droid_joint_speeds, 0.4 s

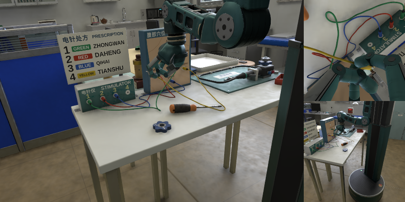R joints 59 -3 109 -1 -108 -30, 295 -280 117, 53 -31 -79, 69 -39 61, 15, tips 0 29 105, 8 5 137, -8 5 138. Torso joints 814. Base. Camera 231 481 348, 11 -92 -39, -99 -8 -7

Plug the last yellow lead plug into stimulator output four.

[-0.62, 0.32, -0.73, 0.07, 0.19, 1.31, 1.00, 0.000, 0.000, 0.000, 0.000, 0.000, 0.000, 0.000, 0.000, 0.000, 0.000, 0.000, 0.000, 0.000]
